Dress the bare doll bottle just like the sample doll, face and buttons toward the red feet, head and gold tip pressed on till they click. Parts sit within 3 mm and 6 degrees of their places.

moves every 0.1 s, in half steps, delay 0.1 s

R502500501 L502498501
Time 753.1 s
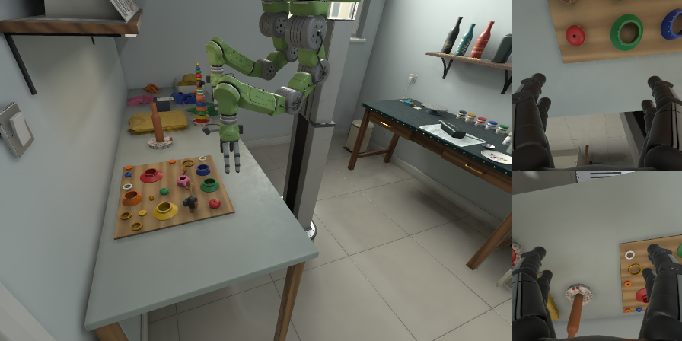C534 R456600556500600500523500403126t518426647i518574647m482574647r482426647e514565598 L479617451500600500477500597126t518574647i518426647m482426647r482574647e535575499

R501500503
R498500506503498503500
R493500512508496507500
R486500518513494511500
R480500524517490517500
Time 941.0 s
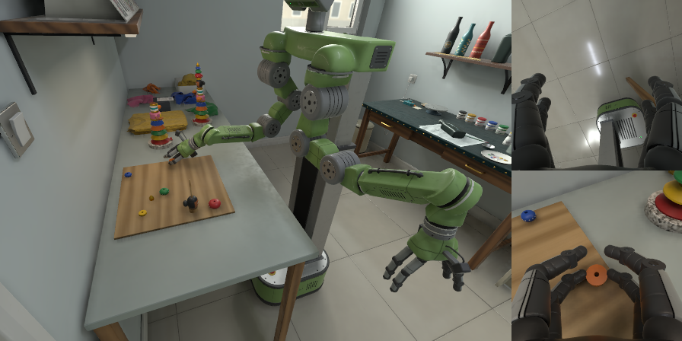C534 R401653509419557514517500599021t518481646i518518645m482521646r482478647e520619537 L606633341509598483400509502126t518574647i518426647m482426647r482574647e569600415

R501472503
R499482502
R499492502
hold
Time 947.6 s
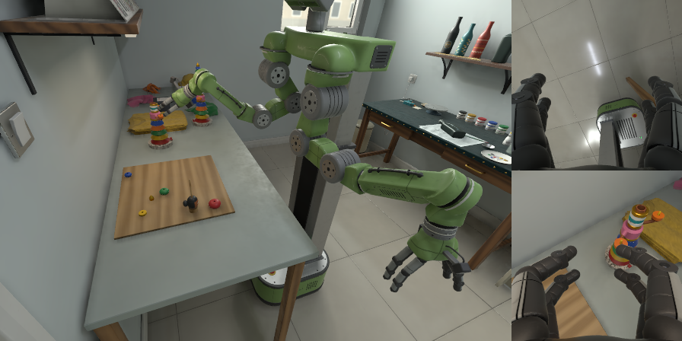C534 R401599525421559520524499597049t518467647i518532646m482532646r482467647e509606533 L606633341509598483400509502126t518574647i518426647m482426647r482574647e569599416

R546488400499476493500
R546490400499474493500
R544490399499472493500
R544490399499472493500
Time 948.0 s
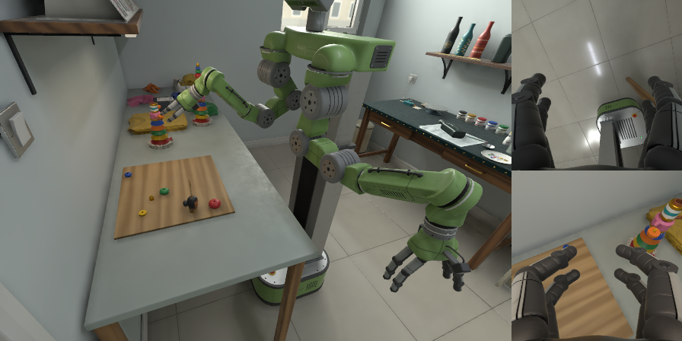C534 R410596506422561509510497599050t518467647i518532646m482532646r482467647e511605531 L606633341509598483400509502126t518574647i518426647m482426647r482574647e569599416

R544490399499472493500
R544492399499474493500
R544496399499474493500
R544500399501472494500
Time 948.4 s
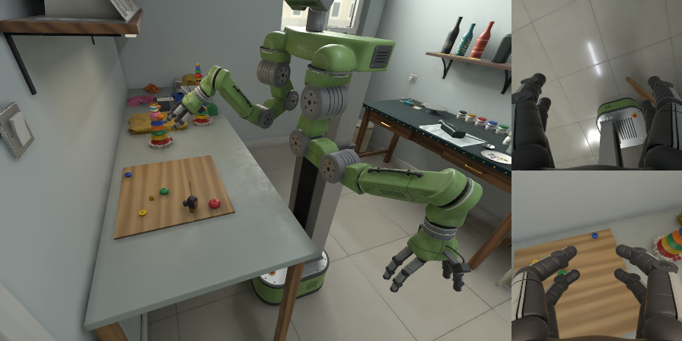C534 R420594481425565493488497599050t518467647i518533646m482532646r482467647e509604526 L606633341509598483400509502126t518574647i518426647m482426647r482574647e569599416

R544510399499472493500
R543518400499472493500
R542526402498472495500
R541534404498474495500
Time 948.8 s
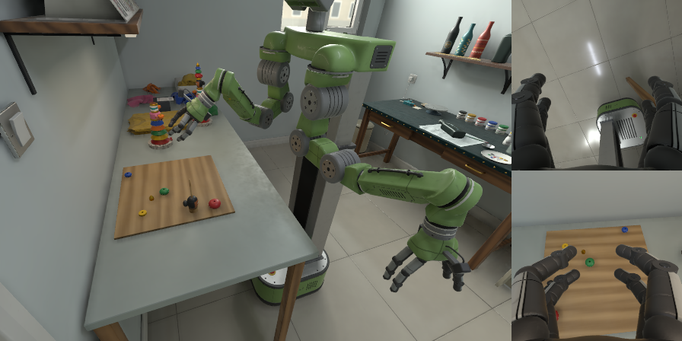C534 R429596459430569480469497595050t518467647i518533646m482532646r482467647e508602520 L606633341509598483400509502126t518574647i518426647m482426647r482574647e569599416

R541546408499474493500
R539552412498474495500
R535558419498476495500
R529556429500478496500
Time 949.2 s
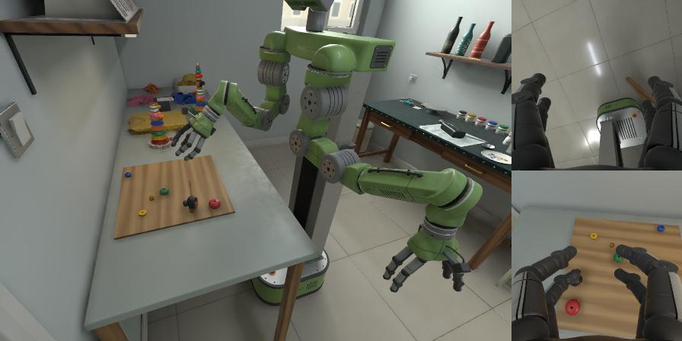C534 R437604441437572469454498589050t518467647i518533646m482533646r482467647e508603515 L606633340509598483400509502126t518574647i518426647m482426647r482574647e569599416

R522546448499484497500
R516534467498490499500
R508518486498494499500
hold
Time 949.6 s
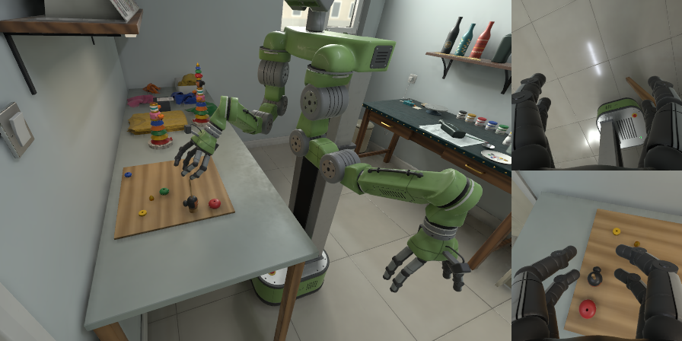C534 R443616426444573461443499582050t518467647i518533646m482533646r482467647e508605512 L606633340509598483400509502126t518574647i518426647m482426647r482574647e569599416

hold
hold
R502514501
R502534501
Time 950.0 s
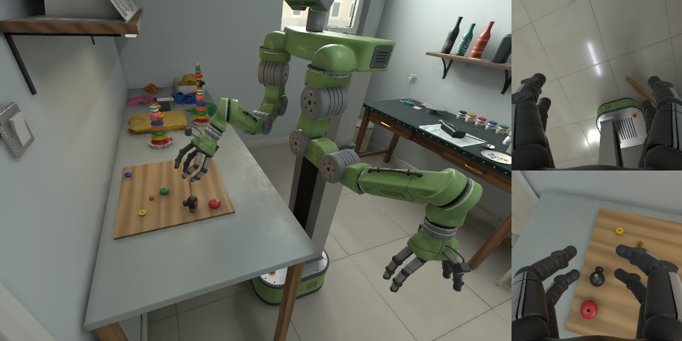C534 R443616425444573460442500581050t518467647i518533646m482533646r482467647e508605512 L606633341509598483400509502126t518574647i518426647m482426647r482574647e569599416

R500552500
R499562502
R501566503
R501564503
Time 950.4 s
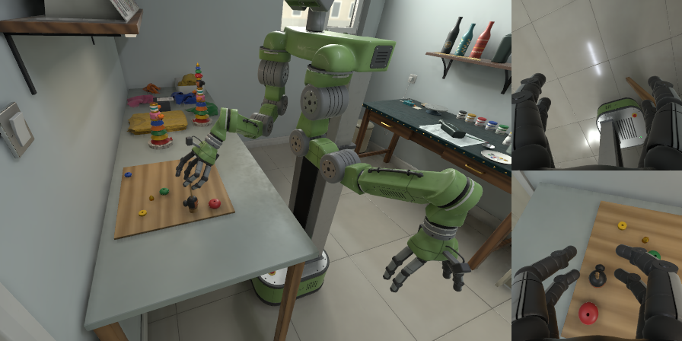C534 R444626425445573460442500581050t518467647i518533646m482533646r482467647e509609514 L606633340509598483400509502126t518574647i518426647m482426647r482574647e569599416

R502562501498500499500
R501560503
R501550503
R501540503t500503500i500497500m500497500r500503500
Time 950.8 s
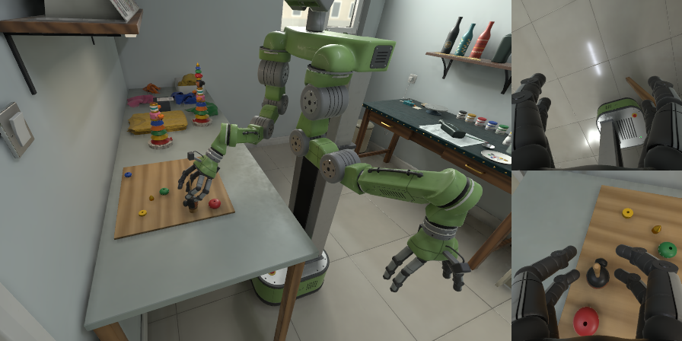C534 R444638425445573460442500581050t518467647i518533646m482533646r482467647e511614517 L606633341509598483400509502126t518574647i518426647m482426647r482574647e569599416

R501528503t500509500i500492500m500492500r500508500
R501522503t500512500i500488500m500488500r500512500
Rt500508500i500492500m500492500r500508500
R502504501t500504498i500493498m500493498r500507498
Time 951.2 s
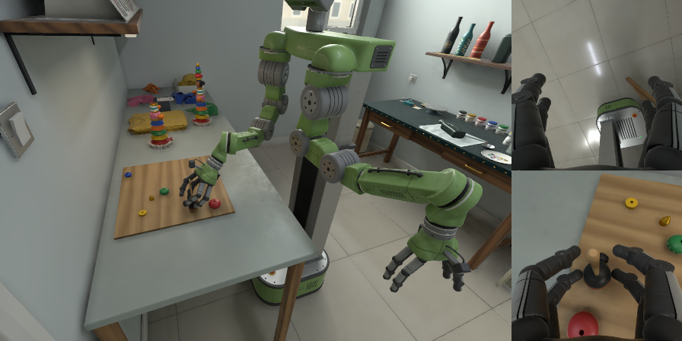C534 R444646425445573460442500581040t518472647i518528647m482528646r482471647e511616518 L606633341509598483400509502126t518574647i518426647m482426647r482574647e569599416

Rt500507497i500488496m500485495r500515495
Rt500513495i500480492m500476491r500523491
Rt500512496i500482493m500475491r500524491
R501498503i500489495
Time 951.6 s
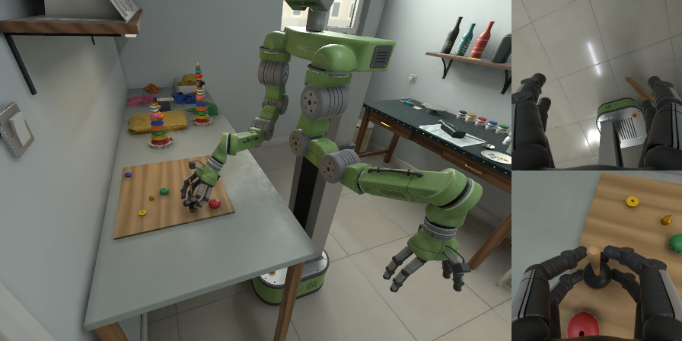C534 R444647425445573460442500581013t518484644i518513643m482525646r482476646e511616518 L606633341509598483400509502126t518574647i518426647m482426647r482574647e569599416

R501490503t500502499i500497499
R499482502m500476491
R499472502i500500501m500477492r500523492
R501468503r500522492
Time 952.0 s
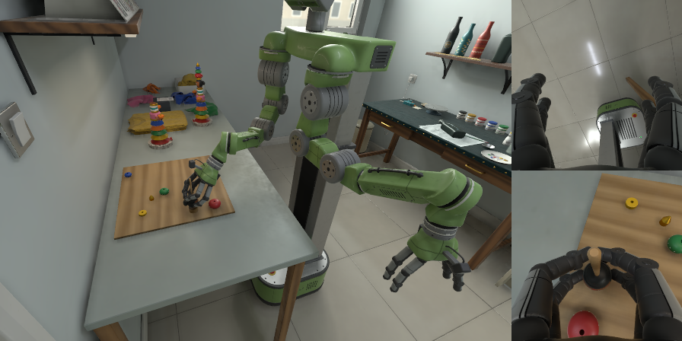C534 R444646425445573460442500581000t518490642i518504639m482525646r482476646e511615518 L606633340509598483400509502126t518574647i518426647m482426647r482574647e569599416

R501466503t500500499
R499468502t500499500
R500478500i500500499m500478492
Rt500501500m500477492
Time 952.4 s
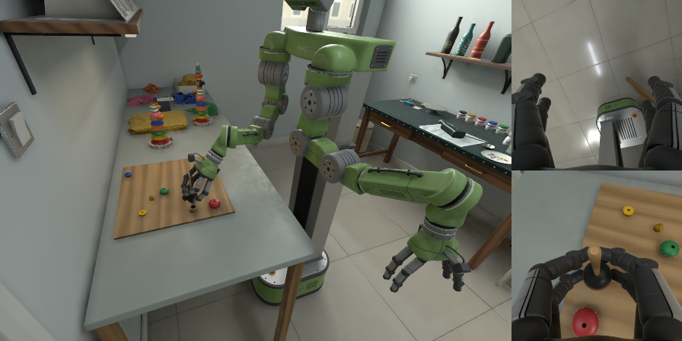C534 R444639425445573460442501581000t518490641i518504640m482525646r482476646e511613517 L606633341509598483400509502126t518574647i518426647m482426647r482574647e569599416

R501498503i500499499m500476491r500523491
hold
R500498504i500499500
R494492515
R486482529
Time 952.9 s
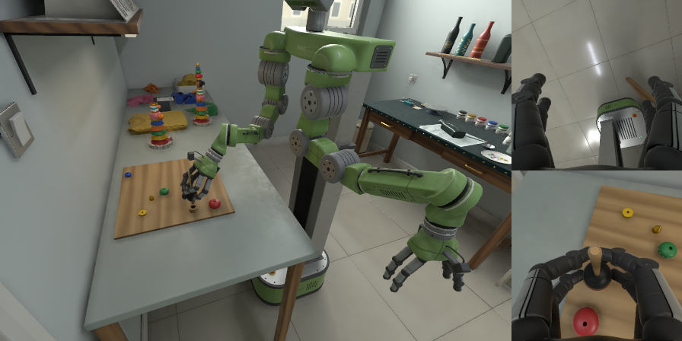C534 R444638425445573460442500581000t518490642i518504639m482525646r482476646e511613517 L606633341509598483400509502126t518574647i518426647m482426647r482574647e569599416

R477470551
R466462570500498500500r500523492
R459456583
R457452586m500477492
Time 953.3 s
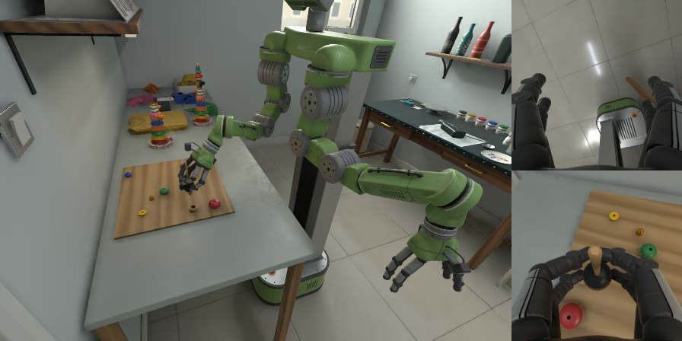C534 R439633435445573460441500581000t518490642i518504640m482525646r482476646e511613522 L606633340509598483400509502126t518574647i518426647m482426647r482574647e569599416

R456450588
R456450588502498501500r500522492e495502518 Le500498500
R456450590i500500501e492502514
R456452590i500500501
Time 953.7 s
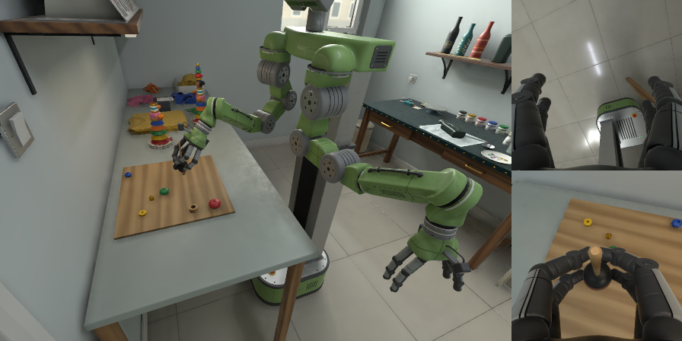C534 R429623453445573459440500580000t518490642i518504640m482525646r482476646e512611528 L606633341509598483400509502126t518574647i518426647m482426647r482574647e569598416

R456452592500500500500i500499500
R458456593i500500499
R460458594t500499500m500478492
R461462597i500501500r500521493
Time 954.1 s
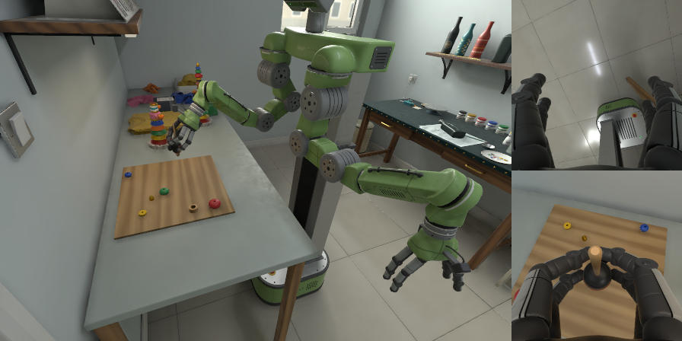C534 R420613472446573458439500580000t518490642i518504640m482525646r482476646e510609531 L606633341509598483400509502126t518574647i518426647m482426647r482574647e569598416

R462466598500498500500t500499500
R466468600t500501500i500499500m500476492r500523492
R467472603502500501500t500502499m500476491
R467476605i500498499
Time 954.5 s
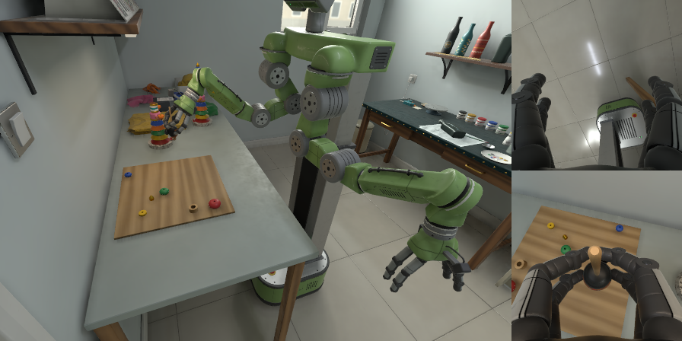C534 R412605492446573457438501579000t518489642i518505640m482525646r482476646e507605534 L606633340508598483400509502126t518574647i518426647m482426647r482574647e569598416

R469480606
R472484605t500501500
R472482605
R472480605
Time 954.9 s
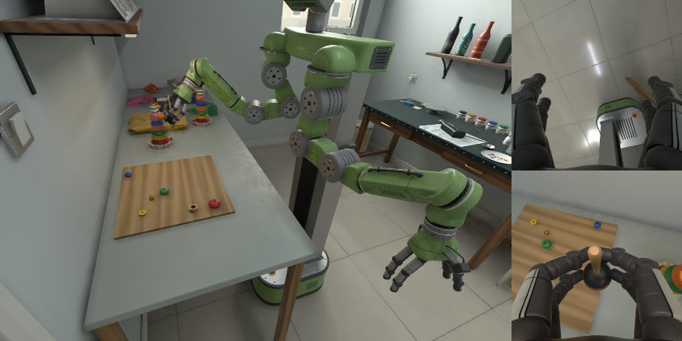C534 R406601511446573458438500579000t518490641i518504640m482525646r482476646e500602538 L606633341508598483400509502126t518574647i518426647m482426647r482574647e569598416

R470480605i500499500
R468478604
R467476603m500477492
R465474602t500500499i500499500r500522492
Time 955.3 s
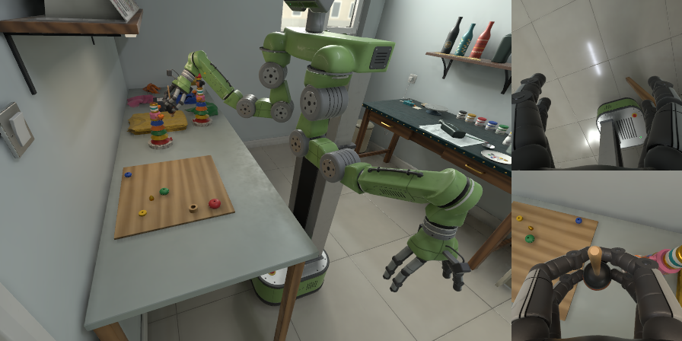C534 R399597536446573458438500579000t518490642i518504640m482525646r482476646e492597546 L606633341508598483400509502126t518574647i518426647m482426647r482574647e569598416

R463472601t500499500i500500499
R462470598i500500499
R463470592t500501500
R466470584i500499500m500476491r500523492
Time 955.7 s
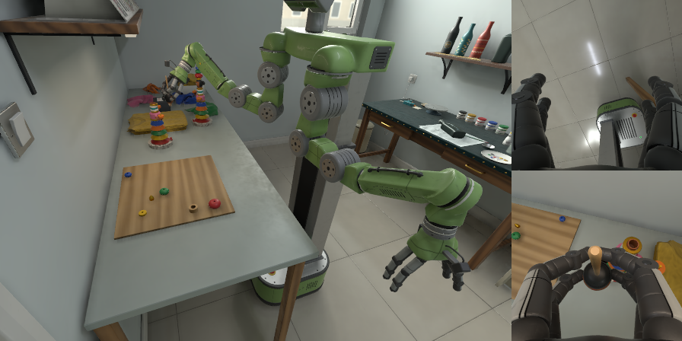C534 R391591557446573458438500579000t518489641i518504639m482525646r482476646e482588556 L606633341508598483400509502126t518574647i518426647m482426647r482574647e569598416

R474476563
R484484541
R494492519
hold
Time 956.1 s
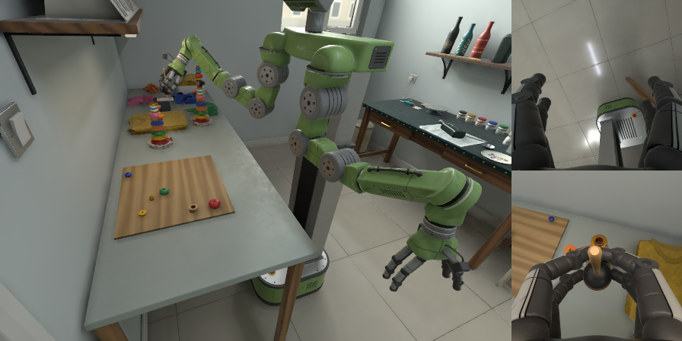C534 R385586572446573458438500579000t518490642i518504640m482525646r482476646e476580564 L606633341509598483400509502126t518574647i518426647m482426647r482574647e569598416

Rm500477492e481532510
R501500498500500500500r500522492
Ri500499500
Ri500501500
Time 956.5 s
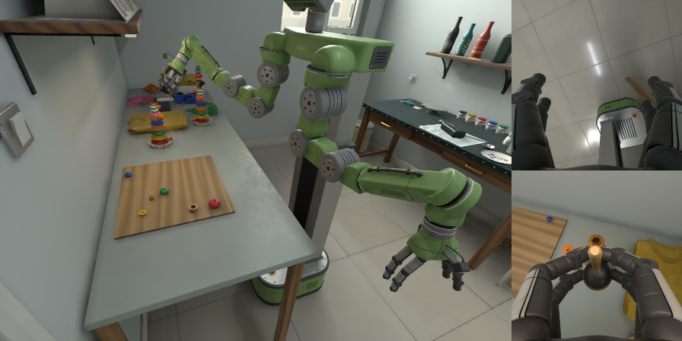C534 R385586572446573458439500579000t518490642i518504640m482525646r482476646e475580565 L606633341509598483400509502126t518574647i518426647m482426647r482574647e569598416

R502498501i500501500
Rt500499500
R504496500t500501500i500499500
Rr500523492
Ri500498499m500476491
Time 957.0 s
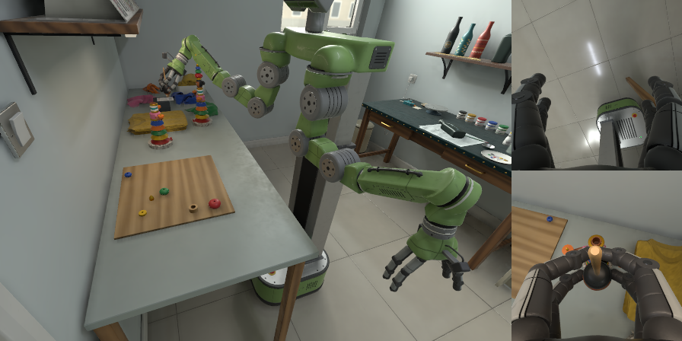C534 R385586572446573458439500579000t518490642i518505640m482525646r482476646e475580565 L606633341509598483400509502126t518574647i518426647m482426647r482574647e569598416

hold
Rt500500499i500499500m500477492r500522492
Rt500499500i500501500m500478492
R496500495r500521492
R487500486i500499500m500477492r500522492
R476500478t500501500r500523492
R467502473i500498499m500476491
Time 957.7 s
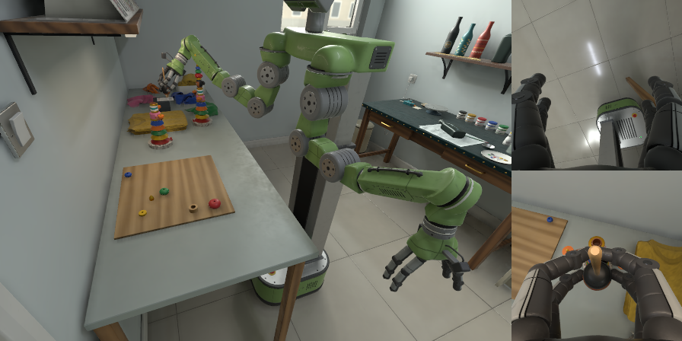C534 R384586571446573458439500579000t518489642i518505640m482525646r482476646e475580564 L606633341509598483400509502126t518574647i518426647m482426647r482574647e569598416

R462504470
R461502467
R463502468i500500501m500477492r500522492
R465502472i500500501
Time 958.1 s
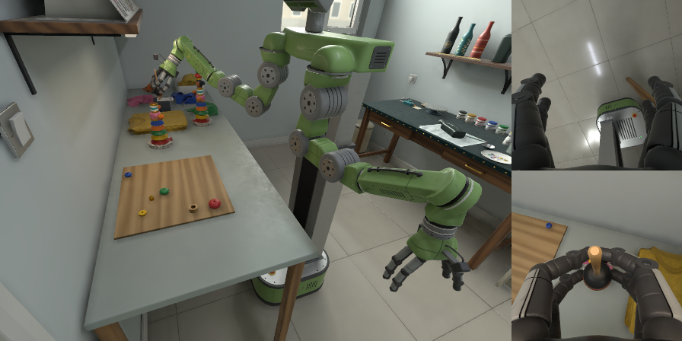C534 R375587564447573458438500579000t518490642i518504639m482525646r482476646e469579562 L606633341509598483400509502126t518574647i518426647m482426647r482574647e569598416

R473502478
R484506487i500500499
R495510493t500499500i500500499m500478492
R501510498i500501500r500521493
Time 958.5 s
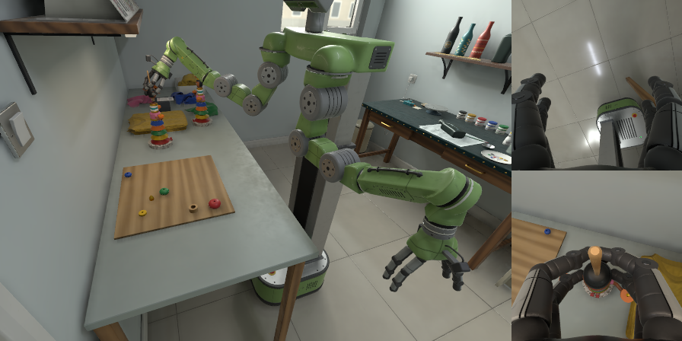C534 R369588560447573458438500579000t518490642i518505640m482525646r482476646e466579560 L606633341509598483400509502126t518574647i518426647m482426647r482574647e569598416

R502510501
R502512501t500501500i500499500m500477492r500522492
R502508501t500502499i500498499m500476491r500523491
R502502501
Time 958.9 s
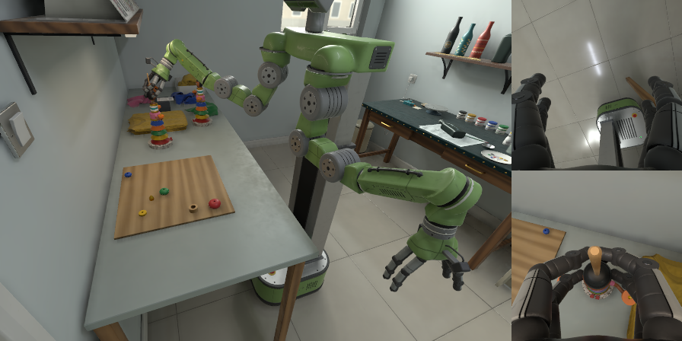C534 R369591559446573458439500579000t518489642i518505640m482525646r482476646e466580560 L606633341509598483400509502126t518574647i518426647m482426647r482574647e569598416

hold
Ri500499500r500523492
hold
hold
R502506501m500477492r500522492
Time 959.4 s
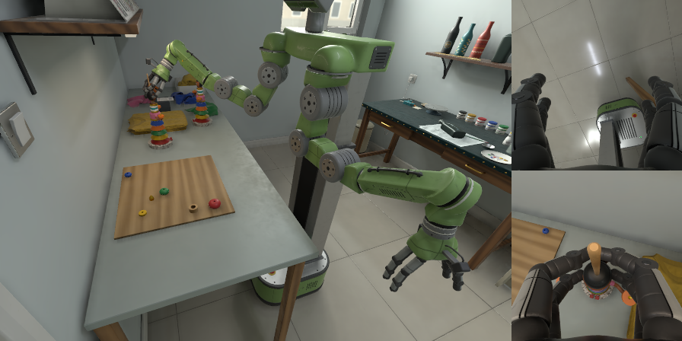C534 R369591559446573458439500579000t518490641i518504640m482525646r482476646e466581560 L606633341509598483400509502126t518574647i518426647m482426647r482574647e569598416

R504510502t500500501
R504514502t500500501i500500499
R502518501
R502518501500500500500t500500499i500501500m500478492
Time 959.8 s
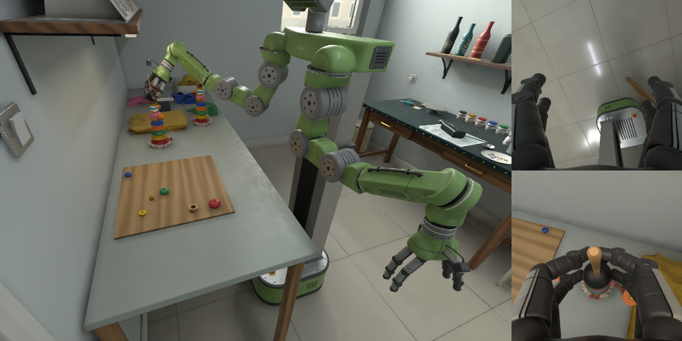C534 R369593559446573458439500579000t518490642i518504640m482525646r482476646e466582560 L606633341509598483400509502126t518574647i518426647m482426647r482574647e569598416

R502520501t500499500i500501501m500479493r500520493
R502524501i500501501
R501528503t500501500i500499500m500477492r500521493
R499526502i500498499m500476492r500522492
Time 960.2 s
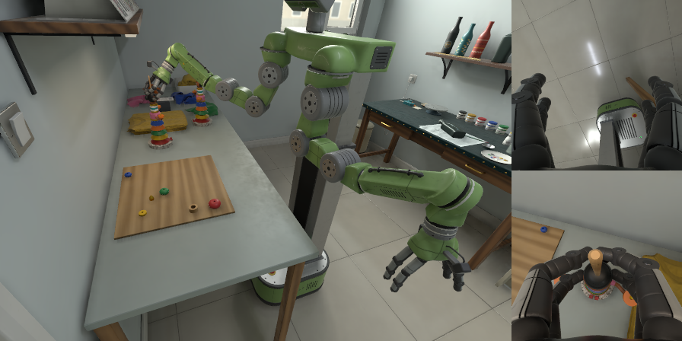C534 R369595559445573459438499579001t518489642i518506640m482526646r482477645e467583559 L606633341508598483400509502126t518574647i518426647m482426647r482574647e569598416

R499520502t500502499m500475491
R501514503t500501499i500498499
R501508503m500476492
R499504502m500475492
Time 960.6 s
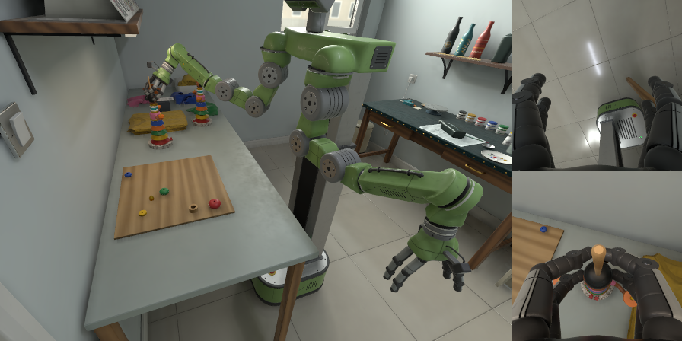C534 R369595559445573459438499579000t518490641i518505640m482526646r482477645e467583559 L606633341508598483400509502126t518574647i518426647m482426647r482574647e569598416

R500498500
R502498501
Rm500475491r500522492
hold
hold
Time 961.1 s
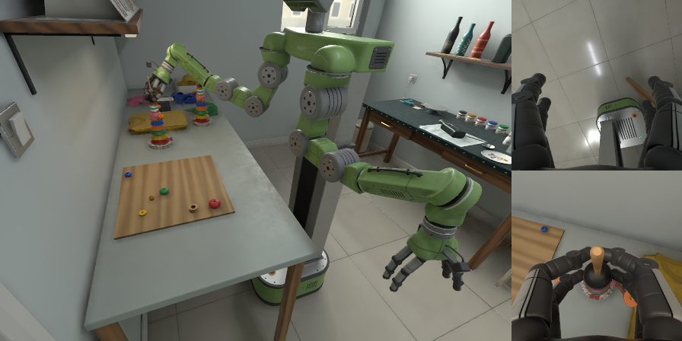C534 R369594559446573458438499579000t518490641i518504640m482525646r482477645e467583559 L606633341509598483400509502126t518574647i518426647m482426647r482574647e569598416

Rt500498501i500502501m500478493r500519494
Rt500488503i500514504m500491497r500507498
Rt500477505i500527507m500506501r500492501
Rt500476504i500530506m500511501r500487501
Rm500513500r500485501
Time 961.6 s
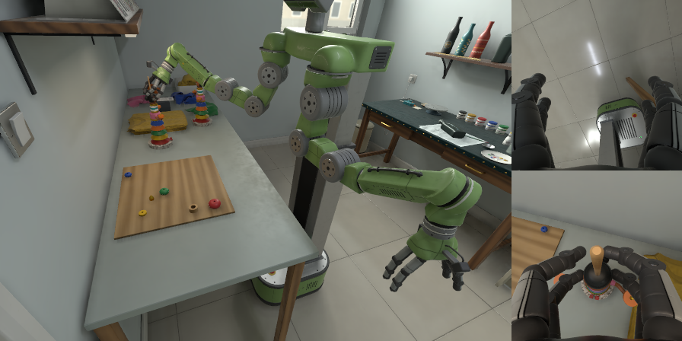C534 R369594559446573458438500579030t518475645i518521645m482528646r482474646e467583559 L606633341509598483400509502126t518574647i518426647m482426647r482574647e569598416

Rm500509500r500490500
Rm500504500r500496500
Rm500500501
Rm500499500r500501500
R502498501
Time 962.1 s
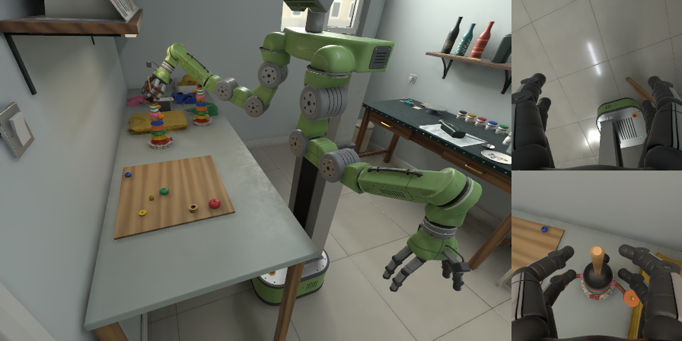C534 R369594559446573458439500579057t518464646i518537647m482537647r482462646e467583559 L606633341509598483400509502126t518574647i518426647m482426647r482574647e569598416

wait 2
R511488508
R524478515
R540470519
R555468516t500503500i500497500m500497500r500503500
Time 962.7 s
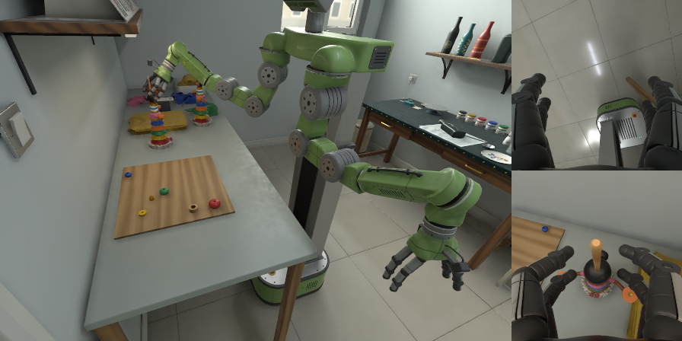C534 R371592561446573458439499579057t518463646i518537647m482537647r482463646e468582560 L606633341509598483400509502126t518574647i518426647m482426647r482574647e569598416

R573480499t500508500i500491500m500492500r500508500
R586500476t500501500i500498500m500498500r500502500
R585516453498500499500t500504499i500494499m500494499r500506499
R575522434t500502500i500498500m500498500r500502500
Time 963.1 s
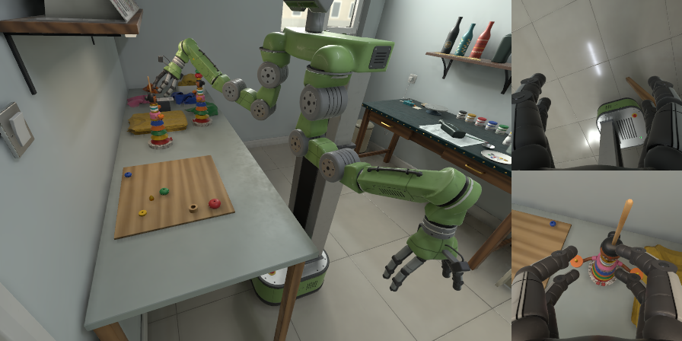C534 R385589560445573459439499579047t518469647i518531647m482532647r482467647e478584558 L606633341509598483400509501126t518574647i518426647m482426647r482574647e569598416

R552530414498498499500t500505500i500495500m500495500r500505500
R526536403i500496500m500496500r500504500
R511540397t500504500m500496500r500504500
R505538395i500495499m500495499r500505499
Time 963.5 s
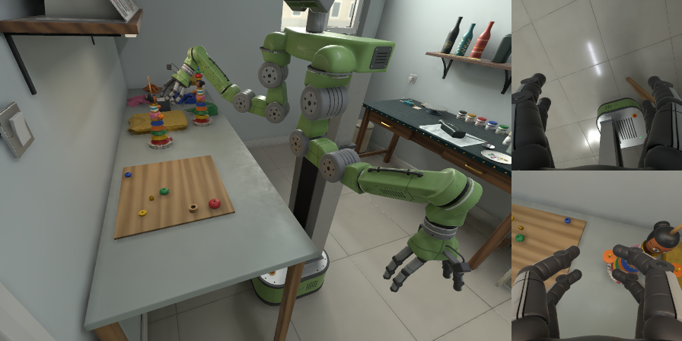C534 R396595544444572459439499580041t518472646i518528647m482528646r482471646e490594549 L606633341509598483400509501126t518574647i518426647m482426647r482574647e569598416

R504538397t500501500i500499500m500499500r500501500
R504536397500500500500t500502500i500496500m500496500r500503500
R506536398t500500501i500501501m500501501r500500501
R506536398499500502500i500501500
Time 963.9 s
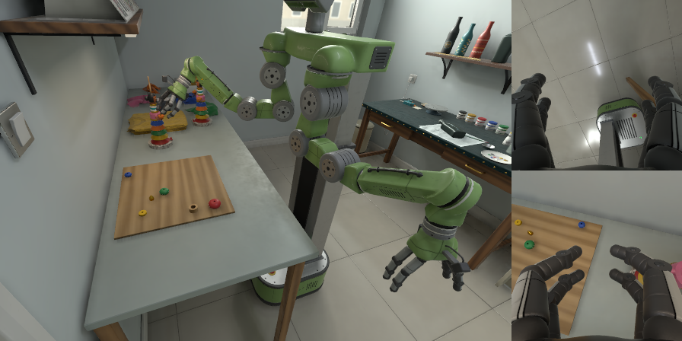C534 R397603521445573459439499579035t518474646i518525646m482525646r482474646e494601540 L606633341509598483400509502126t518574647i518426647m482426647r482574647e569598416

R505538400496502503500t500499500
R505538400495502504500m500501500
R505538400494504506500
R505538400494504506500
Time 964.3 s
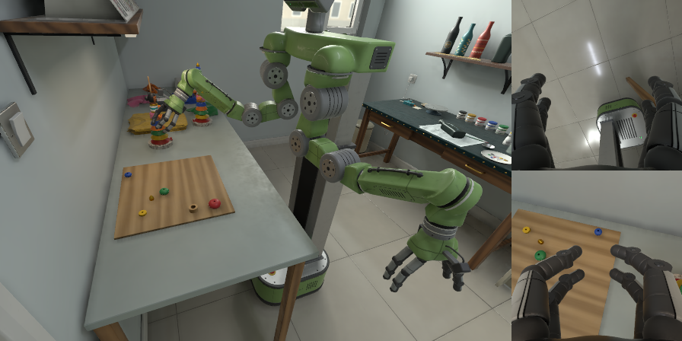C534 R398611499443571459440499580036t518474647i518526646m482526647r482474647e498606534 L606633341509598483400509502126t518574647i518426647m482426647r482574647e569598416

R505540400495504509500
R504540402494506511500
R505540403492506511500
R506540401492506511500
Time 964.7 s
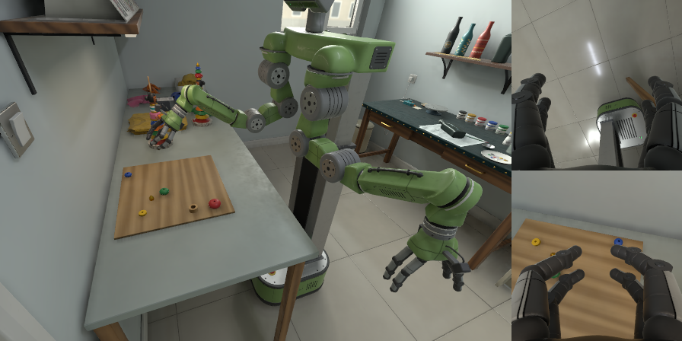C534 R398619478438567459444498583036t518474646i518526646m482526647r482474647e501611529 L606633341509598483400509502126t518574647i518426647m482426647r482574647e569598416

R505542400491508513500
R504542402491508513500
R505542403491508513500
R505540400490508515500
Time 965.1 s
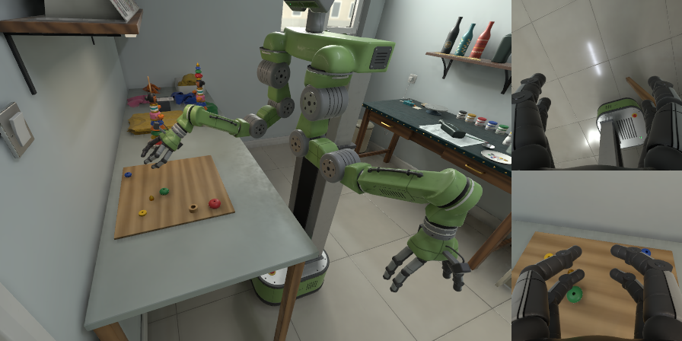C534 R399628456431559459448499586036t518474646i518526646m482526647r482474647e502616524 L606633340509598483400509502126t518574647i518426647m482426647r482574647e569598416

R505540400490508515500
R505540403492506514500
R505540407493506512500
R503536415492506511500
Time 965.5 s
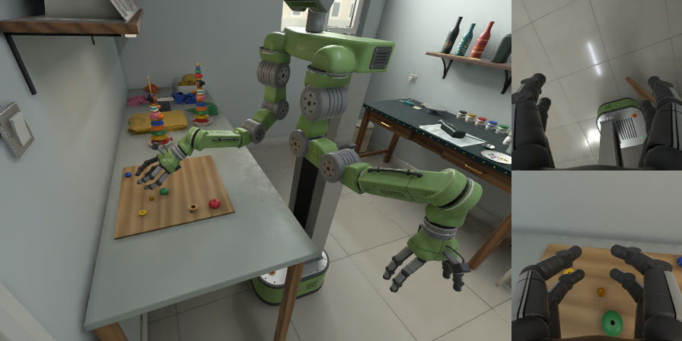C534 R400636434423550460453499588036t518474646i518526646m482526647r482474647e500618515 L606633340509598483400509502126t518574647i518426647m482426647r482574647e569598416

R503526436492506510500
R501516460494504506500
R501506482
hold
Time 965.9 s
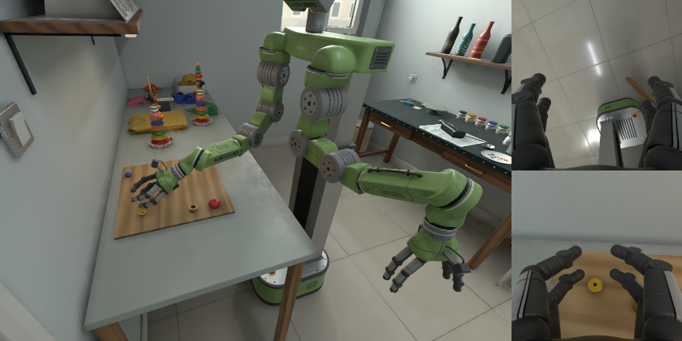C534 R400642420419543461457500590036t518474646i518526646m482526647r482474647e497619506 L606633340509598483400509502126t518574647i518426647m482426647r482574647e569598416

hold
hold
hold
hold
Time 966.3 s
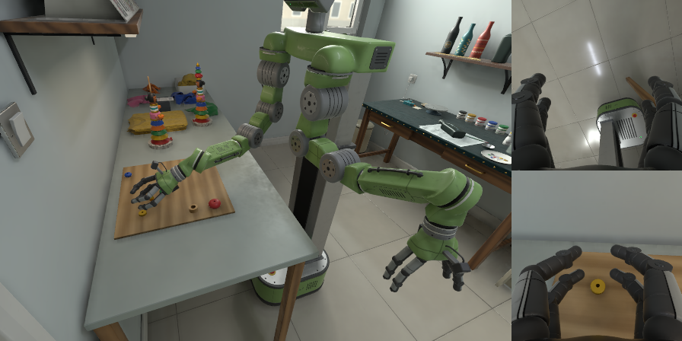C534 R400643419418543461457500590036t518474646i518526646m482526647r482474647e497619505 L606633341509598483400509502126t518574647i518426647m482426647r482574647e569598416

R498500504
hold
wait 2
R501510503e500490500
R501522503e500494500
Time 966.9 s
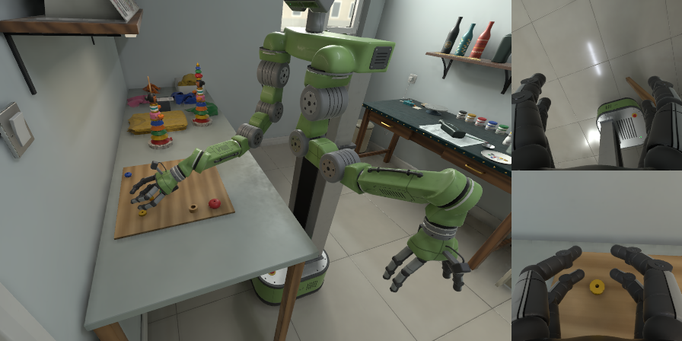C534 R400643419418543461457500590036t518474646i518526646m482526647r482474647e497619505 L606633341509598483400509502126t518574647i518426647m482426647r482574647e569598416

R501536503
R502542501
R500536500499500502500
R501526503t500502500i500498500m500497500r500503500
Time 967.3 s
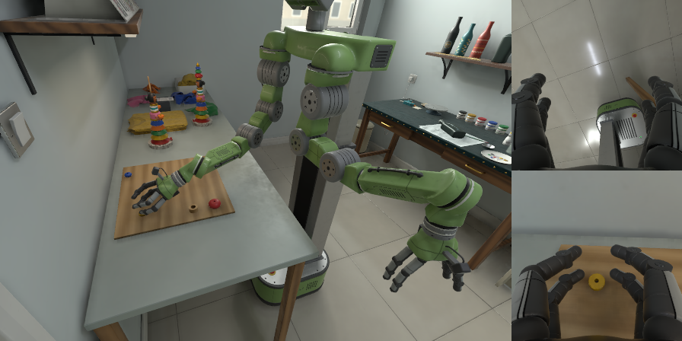C534 R400650419418543461457500590036t518474646i518526646m482526647r482474647e497619505 L606633340509598483400509501126t518574647i518426647m482426647r482574647e569598416

R501518503t500508500i500492500m500491500r500509500
R501514503t500504500i500498500m500498500r500502500
R502508501t500504499i500494499m500494498r500506498
Rt500502499i500495499m500495498r500505498
